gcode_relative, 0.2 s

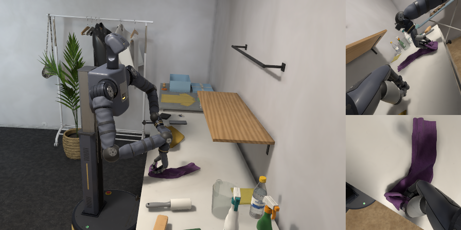R 369 -227 136, -70 -13 -70, 69 12 -71, 1, tips 13 43 122, 19 58 126, 3 59 125, -13 53 122, -28 55 109. L 381 57 158, 27 -29 -92, -62 68 -39, 0, tips 11 -42 121, 22 -46 124, 3 -51 126, -13 -51 122, -27 -53 109. Base. Camera 683 -1699 1042, -14 93 -35, 98 17 6

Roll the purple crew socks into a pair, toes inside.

T1 G91 G1 X2.2 Y1.2 Z1.9 A0.7 B-4.7 C0.1 S0.0
T1 M100 (thumb) -3.0 -25.9 9.5
T1 M100 (index) 1.2 14.3 4.4
T1 M100 (middle) 0.5 7.1 2.5
T1 M100 (ring) 0.0 6.2 0.0
T1 M100 (little) 0.0 6.1 0.0
